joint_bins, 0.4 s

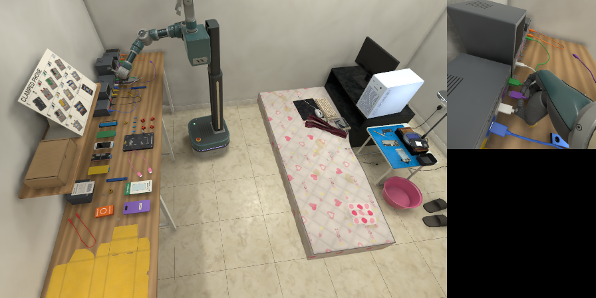R joints 82 17 -115 62 -122 86 -12, 679 -185 26, 44 -8 -90, -22 -97 -2, 4, tips 18 33 106, 19 60 108, 6 45 63, -10 42 56, -22 42 51. Torso joints 701. Base. Camera 262 1647 1305, -15 -58 -80, -97 26 -1

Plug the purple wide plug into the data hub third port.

128 128 128 127 127 126 127 0 128 128 128 128 128 128 128 128 128 128 128 128 128 128 128 128 128 128 128
